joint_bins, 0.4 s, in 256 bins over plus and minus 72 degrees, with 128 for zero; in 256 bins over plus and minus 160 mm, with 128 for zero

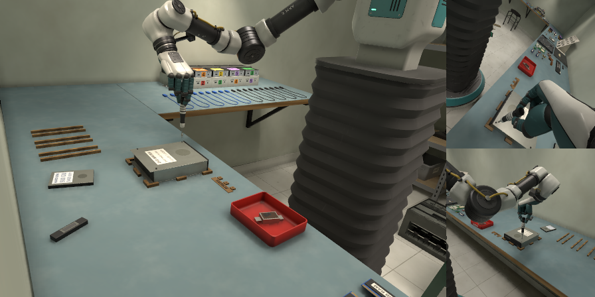R joints 22 41 86 80 -107 -76, 419 -373 975, -4 2 -100, 5 100 2, 5, tips 15 32 124, 16 60 125, 6 44 66, -10 40 59, -20 38 54. Torso joints 456. Base. Camera 968 363 1226, -65 -65 -40, -73 67 9

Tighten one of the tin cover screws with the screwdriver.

128 127 127 126 128 127 0 128 128 128 128 128 128 128 128 128 128 128 128 128 128 128 128 128 128 128
